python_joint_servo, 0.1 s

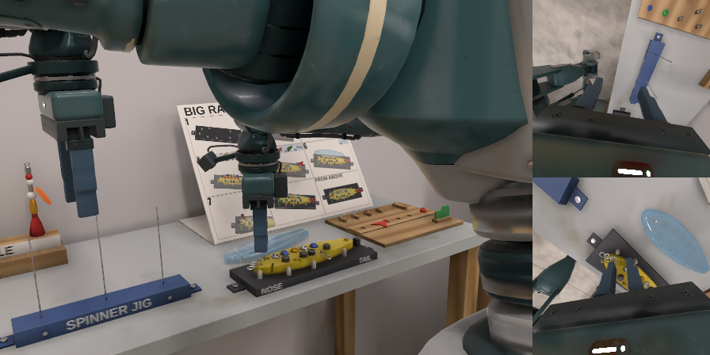R joints 63 9 -81 92 -116 96 23, 399 35 61, 0 0 -100, 84 -54 0, 19. L joints 120 81 -116 132 -84 89 -40, 323 316 201, 0 0 -100, 100 0 0, 63. Torso joints 429. Base. Camera -233 405 341, 83 -50 -23, -52 -85 -3
right.servo_j([1.107, 0.150, -1.407, 1.606, -2.030, 1.669, 0.396])
right.gripper.move(0.019)
left.servo_j([2.086, 1.408, -2.024, 2.296, -1.475, 1.560, -0.698])
left.gripper.move(0.063)
torso.move(0.429)
base.move(0.000, 0.000, 0.000)

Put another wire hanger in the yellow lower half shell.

right.servo_j([1.153, 0.156, -1.464, 1.618, -1.985, 1.625, 0.002])
